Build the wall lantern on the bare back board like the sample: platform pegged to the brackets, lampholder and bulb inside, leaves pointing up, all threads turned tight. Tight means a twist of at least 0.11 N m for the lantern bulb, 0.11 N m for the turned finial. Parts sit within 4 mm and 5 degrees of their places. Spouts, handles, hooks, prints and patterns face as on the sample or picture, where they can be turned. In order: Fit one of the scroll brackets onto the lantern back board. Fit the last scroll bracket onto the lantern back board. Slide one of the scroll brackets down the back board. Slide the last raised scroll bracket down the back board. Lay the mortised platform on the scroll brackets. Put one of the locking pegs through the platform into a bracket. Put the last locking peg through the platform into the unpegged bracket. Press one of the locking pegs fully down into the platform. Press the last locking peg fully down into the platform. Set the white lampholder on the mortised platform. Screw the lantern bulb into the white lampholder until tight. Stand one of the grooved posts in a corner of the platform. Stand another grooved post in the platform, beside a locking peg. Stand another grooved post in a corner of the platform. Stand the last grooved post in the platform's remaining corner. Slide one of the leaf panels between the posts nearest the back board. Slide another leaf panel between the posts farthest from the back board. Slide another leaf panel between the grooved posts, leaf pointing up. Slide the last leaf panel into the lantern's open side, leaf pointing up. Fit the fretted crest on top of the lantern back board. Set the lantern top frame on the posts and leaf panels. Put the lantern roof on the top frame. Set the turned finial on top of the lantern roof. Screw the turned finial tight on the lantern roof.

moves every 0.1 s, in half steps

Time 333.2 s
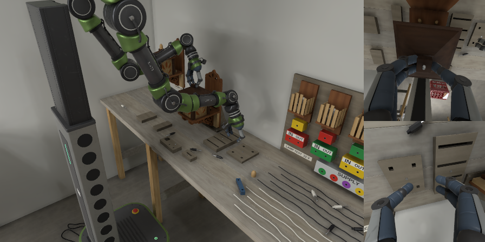C530 R567703556502597526441480578045t500468645i512531646m488531647e484624511 L516648608499600503560503420023t500520644i512480646m488479646e428620595

hold
hold
L497502500t500485495i500513496m500513496
L497500500t500501500i500501500m500501500
Lt500502500i500499500m500499500
Lt500503500i500498500m500498500
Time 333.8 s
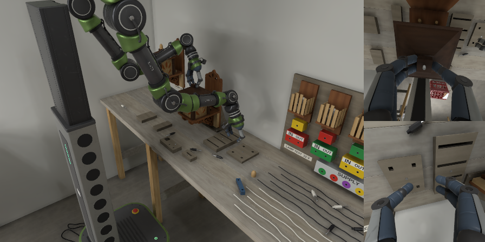C530 R567703556502597526441480578045t500468645i512531646m488531647e484624511 L516648608499600503560503420027t500523645i512478646m488478646e428620595

Lt500503500i500496500m500496500
Lt500507500i500492500m500492500
Lt500507500i500493500m500493500
hold
L497494500
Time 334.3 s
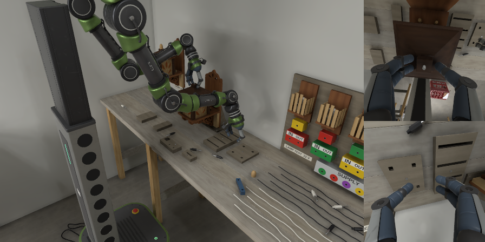C530 R567703556502597526441480578045t500468645i512531646m488531647e484624511 L516648608499600503560503420042t500530645i512471646m488471647e428621595

L497474500
R497496500 L496450501
L487436506501498502500
L472434513503494503500
L441450529508484506500
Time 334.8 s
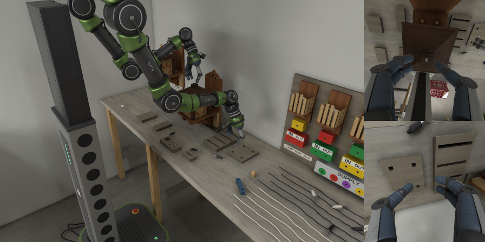C530 R567703556502597526441480578045t500468645i512531646m488531647e483624511 L514639609498600504561504421043t500531645i512470646m488470646e430620595

L409470544511476509500
R497498500 L379494559515470511500
L362510566516466513500
L351524569517462514500
L349530569516460515500
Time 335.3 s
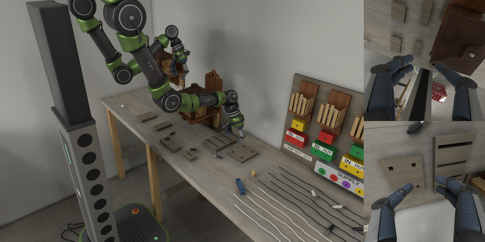C530 R567703556502597526441480578045t500468645i512531646m488531647e483624511 L491639621490599512575516436043t500531645i512470646m488470646e418625595

L349534569516460518500
L350534568516460518500
L349534566514460520500
L349534566513460518500
L350532565511462516500
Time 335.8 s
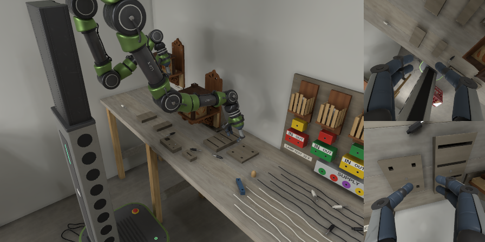C530 R567703556502597526441480578045t500468645i512531646m488531647e484624511 L462646634475595516587529460044t500531645i512470646m488470646e401630590

L359528563510466515500
L381522552508474512500
L409518541506482510500
L443510525
L469506513
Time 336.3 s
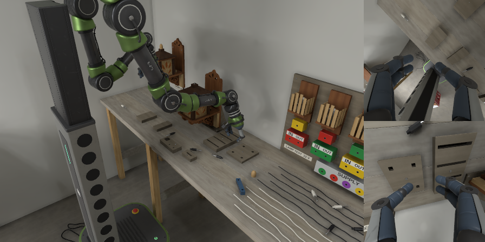C530 R567703556502597526441480578045t500468645i512531646m488531647e484624511 L443650643466593516589537474044t500531645i512470646m488470646e391631586

hold
hold
hold
hold
B499497500
B496488500
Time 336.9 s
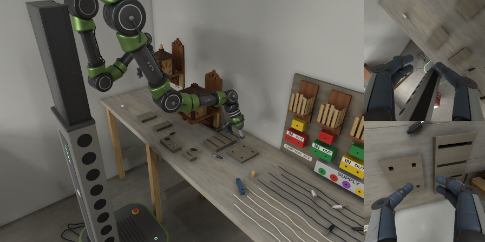C530 R567703555502597526441481578045t500468645i512531646m488531647e484624511 L442650643466593516589537475044t500531645i512470646m488470646e391631585

B492475500
B488461500
B485450500
B483443500
B481439500
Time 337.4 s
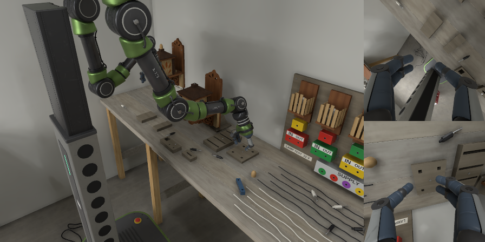C530 R576703532502596526441480578045t500468645i512531646m488531647e491624491 L450650620466593516589538475044t500531645i512470646m488470646e398631565

B481440500
B483444500
B485452500
B488461499
B492473499
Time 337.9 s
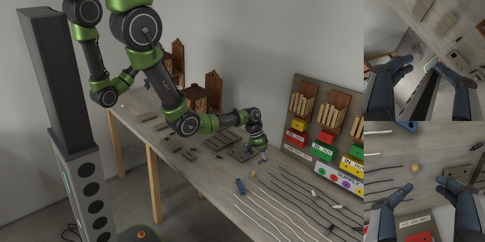C530 R584703508502596526441480578045t500468645i512531646m488531647e500624465 L459650596466592516589538475044t500531645i512470646m488470646e408631539

B496487500
hold
hold
hold
hold
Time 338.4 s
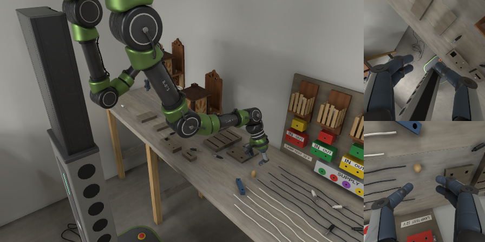C530 R585703507502597526441481578045t500468645i512531646m488531647e501624461 L459650595466593516589537475044t500531645i512470646m488470646e409631535

hold
hold
hold
hold
hold
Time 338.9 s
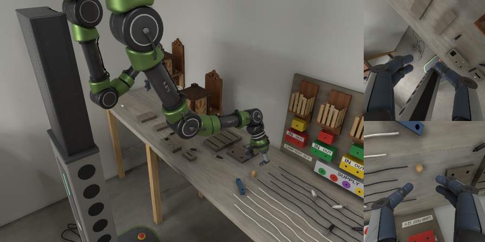C530 R585703505502597526441480578045t500468645i512531646m488531647e501624461 L460650593466593516589538475044t500531645i512470646m488470646e409631535

R496518501500512500500
R494540500500524500500
R493556498500534500500
R493556498499534498500
R494542500499526498500
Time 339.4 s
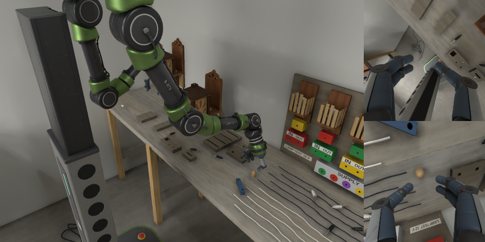C530 R584711506506597525454481587045t500468645i512531646m488531647e504623463 L460650594466593516589537475044t500531645i512470646m488470646e409631535

hold
hold
hold
hold
hold
R499524496t500505500i500495500m500495500
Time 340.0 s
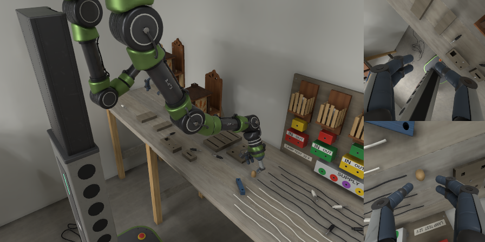C530 R584713506508597524458481589045t500468645i512531646m488531647e505622465 L460650594466593516589537475044t500531645i512470646m488470646e409631535

R499550496
R498562494t500505500m500495500
R500556497t500505500i500496500m500495500
R497538497t500505500i500496500m500495500
Rt500505500i500496500m500495500
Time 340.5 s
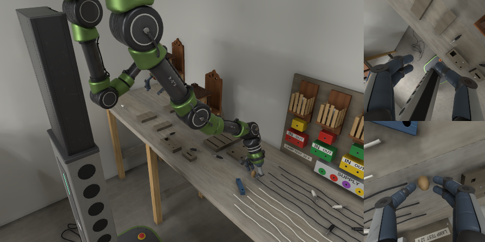C530 R584722505508597524458481589032t500475645i512525646m488524647e511618468 L460650594466593516589537475044t500531645i512470646m488470646e409631535

Rt500505500i500496500m500495500
Rt500505500i500496500m500495500
Rt500505500i500496500m500495500
Rt500505500i500496500m500495500
Rt500500501i500496500m500498500
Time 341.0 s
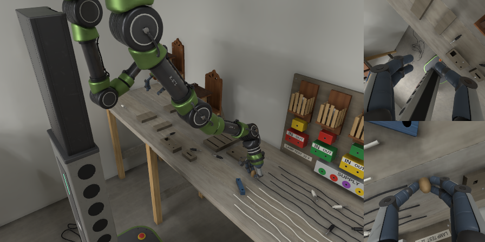C530 R584723505508597524458481589020t500482646i512519646m488518647e511618468 L460650594466593516589537475044t500531645i512470646m488470646e409631535

Rt500499500i500496501m500500499
Ri500496500m500500499
Ri500495500
Ri500494500
Rt500504498i500498499m500498499
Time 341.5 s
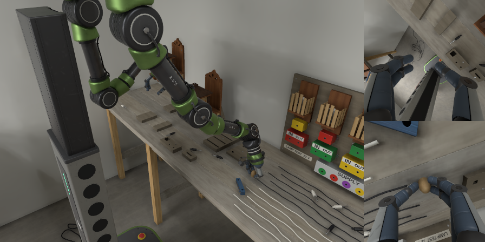C530 R584723505508597524458481589019t500480646i512514647m488518646e511618468 L460650594466593516589537475044t500531645i512470646m488470646e409631535

R499496498t500509497i500496498m500495499
R499484498t500509497
R499468498t500509497i500495497m500494498
R498452501501498502500t500509497i500493498m500492498
R495440507501494502500t500510496i500492497m500491497
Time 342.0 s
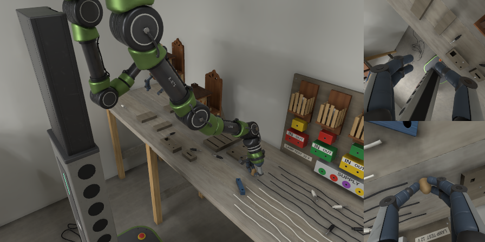C530 R584721505508597524458481589015t500483645i512514646m488518646e509620467 L460650594466593516589537475044t500531645i512470646m488470646e409631535

R485430526502478506500
R473422552505460509500
R457416582505442512500t500509497
R445410602505432515500
R436408616505426515500
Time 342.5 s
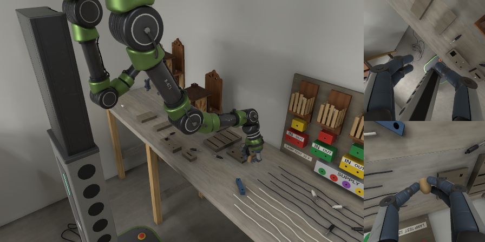C530 R579706516496596527438476575015t500483645i512513646m488518646e503623466 L460650594466593516589537475044t500531645i512470646m488470646e409631535

R432406621503424513500t500511496i500492497m500490497
R428404622503424510500t500513495i500491496m500489496
R427404621505424509500t500514495i500490496m500488496
R427402621504424507500t500512496i500491497m500489496
R427402621505426506500t500514494i500490496m500488495
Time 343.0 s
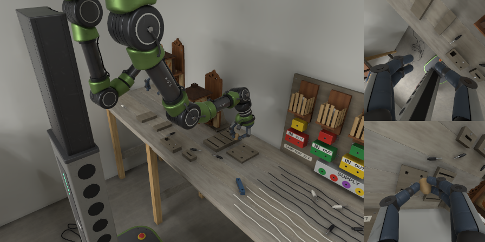C530 R567690537478595523413470540014t500484645i512513646m488517646e501621473 L460650594466593516589537475044t500531645i512470646m488470646e409631535

R425402619504426505500t500511496i500492497m500489496
R423402619505428503500t500509497i500494498m500491497
R421400617506428500500
R421400617506428500500
R420400616506428498500
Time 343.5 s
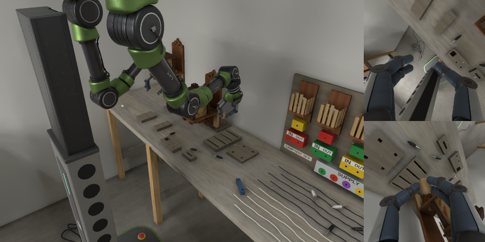C530 R551669562467594510406468490015t500483645i512513646m488517646e501616484 L460650594466593516589537475044t500531645i512470646m488470646e409631535

R419400614506428498500
R417400616506430495500
R416400614508430493500
R416402614509430492500
R413404614509430492500
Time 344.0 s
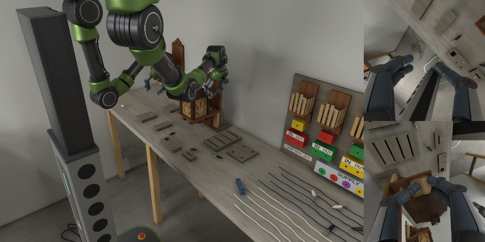C530 R537652582468595499418472451015t500483645i512513646m488517646e500607499 L460650594466593516589537475044t500531645i512470646m488470646e409631535

R412408612509430489500
R411414611509430489500
R417432600509438489500
R430452584511446491500
R450484556508464493500i500493498m500490497
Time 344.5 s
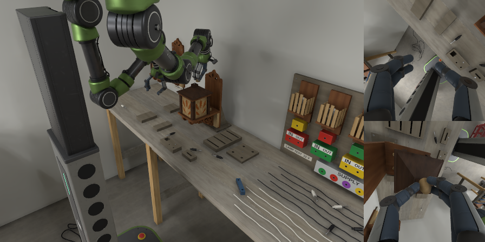C530 R520636605477597491449481416015t500483645i512513646m488517646e495594514 L460650594466593516589537475044t500531645i512470646m488470646e408631535

R469508532506478495500i500494498m500491497
R485518513
R494514502503496500500
hold
hold
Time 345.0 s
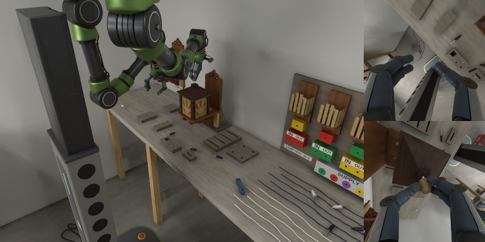C530 R516638609480598492457484411015t500483645i512513646m488517646e494592516 L460650594466593516589537475044t500531645i512470646m488470646e409631535

hold
hold
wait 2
R502498493
hold
hold
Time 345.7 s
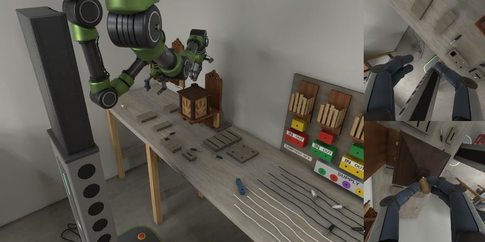C530 R516638609480598492457484411015t500483645i512513646m488517646e494592516 L460650594466593516589537475044t500531645i512470646m488470646e409631535

hold
R499498496
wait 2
R499508496500500497500
R499518496
R499526496
R497526497502502499500
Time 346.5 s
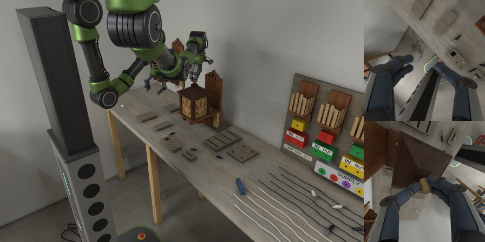C530 R516641609481598492457484411015t500483645i512513646m488517646e494593515 L460650594466593516589537475044t500531645i512470646m488470646e409631535

R499518496502514499500
R499508496502532499500
R499502493500564500500
R499502493500594500500t500510497i500493498m500488496
R499502493500614500500t500512496i500492497m500487495
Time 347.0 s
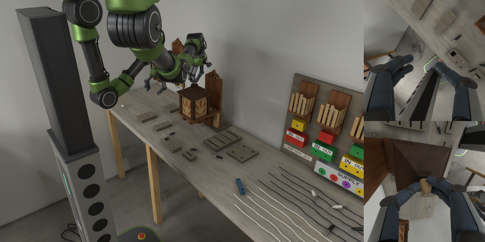C530 R516642608479598498431484430014t500484645i512513646m488517646e492595514 L460650594466593516589537475044t500531645i512470646m488470646e409631535

R499502493500626500500t500513495i500491497m500486495
R499502493502630499500
R499502493502630499500i500491496
R498502494502630499500
R498502494500632500500
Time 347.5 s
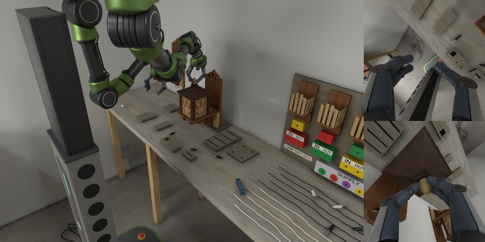C530 R516642608485598515401484504014t500484645i512512646m488517646e488594516 L459650594466593516589537475044t500531645i512470646m488470646e409631535

R498502494500632500500
R499502496499632498500
R499502496499632498500
R497502497499628498500
R499502496499608498500
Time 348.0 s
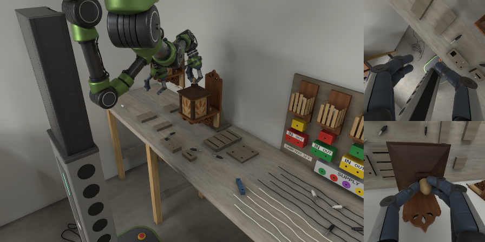C530 R515642608501598522438484577013t500484645i512512646m488517646e487582524 L459650594466593516589537475044t500531645i512470646m488470646e409631535

R499502496498584501500
R500502494498552501500
hold
R502502493500512500500
hold
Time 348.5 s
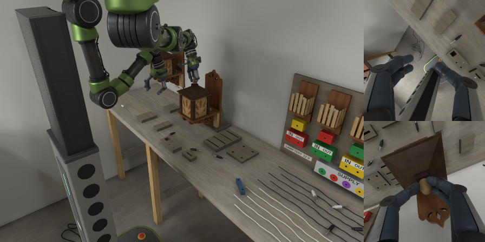C530 R515642608507598519463484591013t500484645i512512646m488517646e488567530 L460650594466593516589537475044t500531645i512470646m488470646e409631535

hold
hold
R500500494t500509497i500494498m500489496
R500498494500498500500t500503499i500498499m500496499
R502498496501482502500t500499500i500501500m500501500
R503498495500460503500t500498500i500502500m500502500
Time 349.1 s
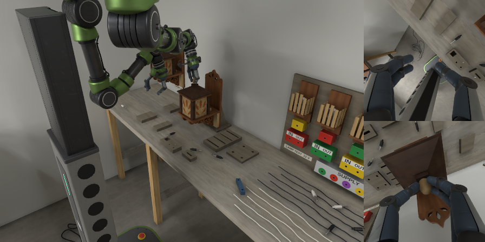C530 R515642608507598520462484591015t500483645i512513646m488518646e488569530 L460650594466593516589537475044t500531645i512470646m488470646e409631535

R505498496501424507500t500497500i500503500m500503500
R507498496499390508500t500496500i500504500m500504500
R507498496499364511500t500493500i500510500m500506500
R506496498498352510500t500493500i500510500m500504500
R506496498495348510500t500496500i500507500
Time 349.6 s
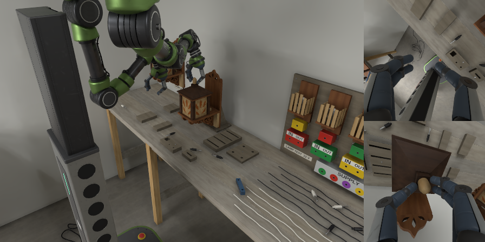C530 R516642609489598519419480556027t500477645i512520646m488523646e489583523 L460650594466593516589537475044t500531645i512470646m488470646e409631535

R506496500494348508500i500503501
R504498502492346507500
R501498504491346505500
R501498504490346503500
R498496504490352501500
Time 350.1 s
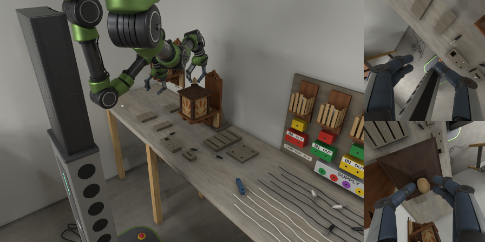C530 R516642609476597490415474454033t500474645i512525647m488524646e492582522 L460650594466593516589537475044t500531645i512470646m488470646e409631535

R500496503492374499500
R498496501495404497500
R499498498497440497500
hold
hold
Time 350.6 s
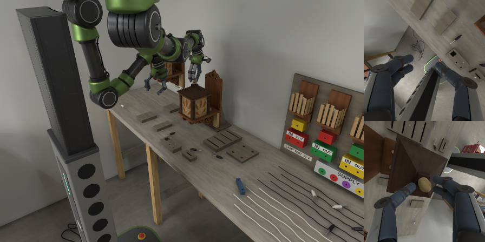C530 R516642610488596474457472414033t500474645i512525647m488524646e493577525 L460650594466593516589537475044t500531645i512470646m488470646e408631535

hold
hold
hold
Rt500503501i500495500m500497501
Rt500504501m500496501
Ri500494500
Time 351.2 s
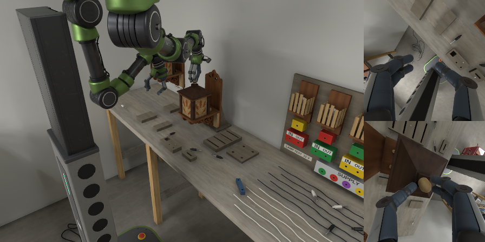C530 R516642610488596474458472414029t500476646i512522647m488523647e493577525 L460650594466593516589537475044t500531645i512470646m488470646e408631535

Rt500506500i500494500m500495500
Rt500506500i500494500m500494500
Rt500506500i500494500m500494500
Rt500501500i500499500m500494500
Rm500497499
Rt500508497i500494498m500495498
Rt500514494i500489496m500491496
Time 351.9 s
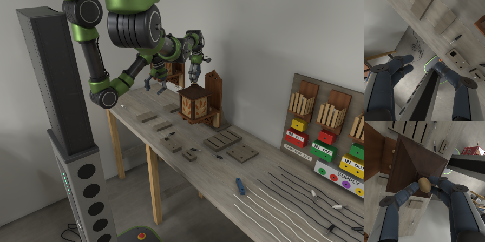C530 R516642610488596474458472414017t500482646i512516647m488516647e493577525 L460650594466593516589537475044t500531645i512470646m488470646e408631535

hold
hold
R498498494501502502500t500512496
R499498493501516502500
R499498493501536502500t500511496
R501498492500570500500
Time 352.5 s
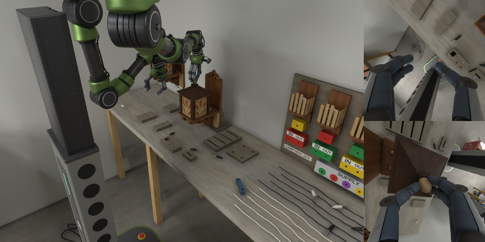C530 R516642610485596476450472418015t500483645i512516647m488515647e493578525 L460650594466593516589537475044t500531645i512470646m488470646e408631535

R503498492498602501500
R503498492500626500500
R505498490500636500500
R502498490502640499500
R501498489500642500500t500513495i500489496m500490496
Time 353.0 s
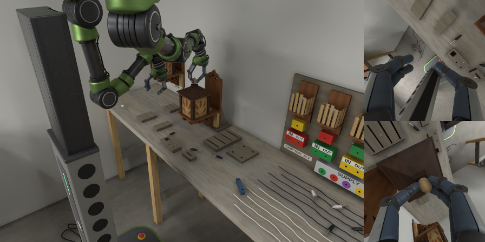C530 R516642609472596492409471472015t500483645i512516647m488515647e493577525 L460650594466593516589537475044t500531645i512470646m488470646e408631535

R499498490500642500500t500514494i500487495m500489495
R499498490500644500500t500516494i500486495m500488495
R498498489500642500500
R497498490500642500500
R495498491500642500500
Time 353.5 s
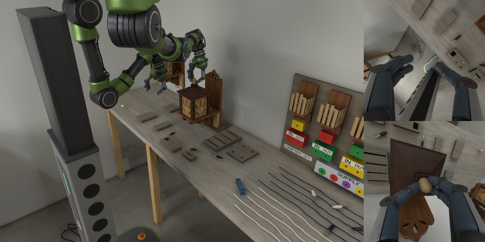C530 R516642609479596520429471564015t500483645i512515647m488515646e493576525 L460650594466593516589537475044t500531645i512470646m488470646e409631535

R495498491500642500500
R493498492498644501500
R493498492498642501500
R492498494500642503500
R493498495500642503500
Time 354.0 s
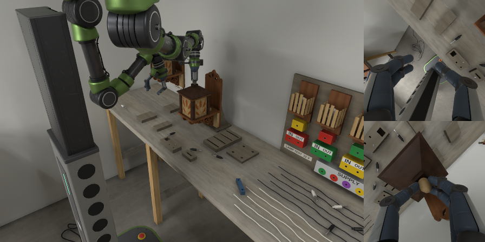C530 R515642608503596529509471595015t500483645i512515647m488515646e493575526 L460650594466593516589537475044t500531645i512470646m488470646e409631535

R492498497501644502500
R493498498501644502500
R494498500501644502500
R494498500503642503500
R496498501503644503500
